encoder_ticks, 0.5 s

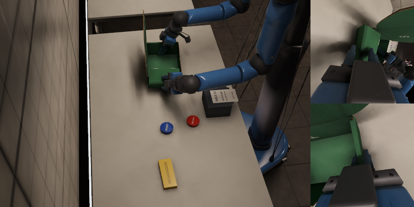R joints -16 -4 100 -9 -74 20, 485 -137 923, 39 -5 -92, -6 -100 3, 14. L joints 13 -3 96 50 -79 -8, 495 139 975, 39 -69 -61, -3 -67 74, 41. Torso joints 834. Base. Camera 650 1415 2299, -6 -66 -75, -100 9 0
1869,2001,3182,1944,1205,2271,14,2197,2016,3135,2622,1150,1953,41,834,0,0,2048

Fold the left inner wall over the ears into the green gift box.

1864,2002,3175,1934,1213,2277,12,2057,1999,3245,2422,1177,2091,40,834,0,0,2048
